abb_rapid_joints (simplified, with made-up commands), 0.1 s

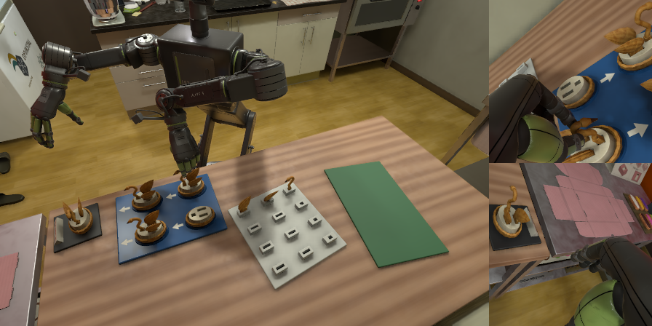R joints 78 57 -52 114 -117 96 -129, 493 -269 197, 1 0 -100, 100 -8 1, 96, tips 15 -12 123, 21 106 124, 4 106 125, -13 107 122, -28 104 102. L joints 114 23 -111 115 74 -95 131, 458 108 112, 5 1 -100, -75 -66 -5, 0, tips 15 -38 125, 16 -56 126, 6 -44 67, -10 -42 60, -21 -40 55. Torso joints 371. Base. Camera 912 444 728, -65 -19 -73, -30 95 2
T_ROB_R: MoveAbsJ [78.0,57.2,-51.9,114.3,-116.9,96.4,-128.9], v10, fine, tool0;
T_ROB_R: g_MoveTo 96.0;
T_ROB_R: Set_thumb [14.9,-12.0,123.1];
T_ROB_R: Set_index [21.1,105.6,124.2];
T_ROB_R: Set_middle [3.9,106.3,125.3];
T_ROB_R: Set_ring [-12.5,106.7,121.6];
T_ROB_R: Set_little [-28.2,104.4,102.2];
T_ROB_L: MoveAbsJ [113.6,23.0,-111.2,115.2,73.9,-95.5,131.1], v10, fine, tool0;
T_ROB_L: g_MoveTo 0.0;
T_ROB_L: Set_thumb [15.2,-37.7,124.8];
T_ROB_L: Set_index [16.5,-56.2,126.0];
T_ROB_L: Set_middle [6.5,-44.3,67.3];
T_ROB_L: Set_ring [-10.0,-41.7,60.4];
T_ROB_L: Set_little [-21.3,-40.4,54.7];
Set_torso [370.6];
Set_base [0.0,0.0,0.0];

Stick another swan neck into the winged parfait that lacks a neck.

T_ROB_L: MoveAbsJ [113.8,23.0,-111.0,115.0,74.1,-95.6,130.9], v10, fine, tool0;
T_ROB_L: Set_thumb [16.1,-44.1,122.9];
T_ROB_L: Set_index [17.4,-49.5,123.9];
T_ROB_L: Set_middle [6.5,-44.3,66.6];
T_ROB_L: Set_ring [-10.2,-41.8,59.4];
T_ROB_L: Set_little [-21.2,-40.4,54.4];
